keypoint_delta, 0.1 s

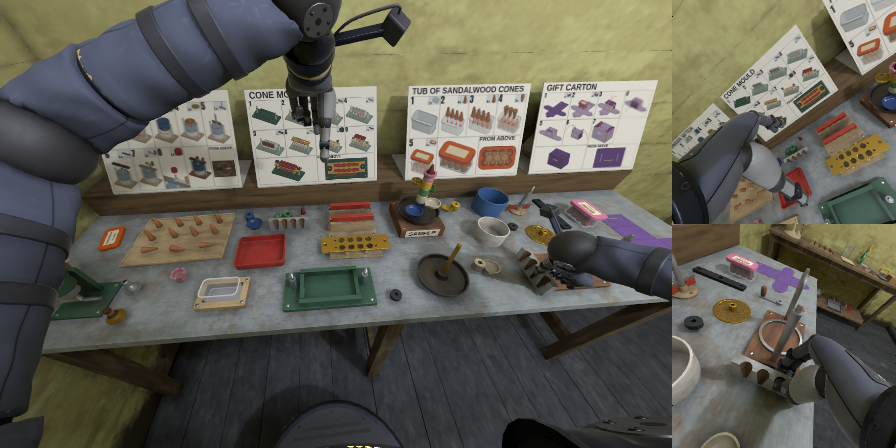R 550 510 333, 1 95 30, 100 0 -2, 2, tips 15 38 124, 23 56 125, 6 55 125, -10 41 58, -22 41 53. L -26 189 417, 0 100 0, 10 0 -100, 96, tips 15 12 123, 23 -106 124, 6 -106 125, -10 -40 66, -21 -38 60. Base. Camera 550, 0 70 71, 100 0 0

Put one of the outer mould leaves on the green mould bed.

R498495500506500500497500500t504528487i497485493m499486492r500501498l500501499 L500500500t500500500i499500500m500500500r500500500l500500499 B500500500
